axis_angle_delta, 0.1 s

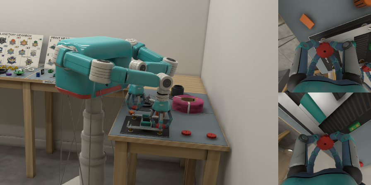R 536 -117 911, 0 0 -100, 83 56 1, 39, tips 0 -24 123, 27 0 122, 0 28 123, -26 0 123. L 334 -41 932, 0 1 -100, 56 83 1, 39, tips 0 26 122, 26 0 123, 0 -26 123, -26 0 122. Base. Camera 1240 -1338 1471, -54 79 -28, 81 58 6

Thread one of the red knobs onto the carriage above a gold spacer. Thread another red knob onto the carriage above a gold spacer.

right position: 0.0 0.0 0.0; gripper: 2.4; thumb: 0.0 1.7 -0.8; index: -2.3 0.1 -1.0; middle: 0.2 -2.6 -1.2; ring: 2.4 0.1 -1.2
left position: -0.1 0.1 -0.1; rotation: -0.65 -0.29 -0.70 0.2; gripper: 2.4; thumb: 0.0 -1.7 -0.7; index: -2.3 0.1 -1.1; middle: 0.2 2.4 -1.1; ring: 2.3 0.1 -1.1
base: 0.0 0.0 0.0
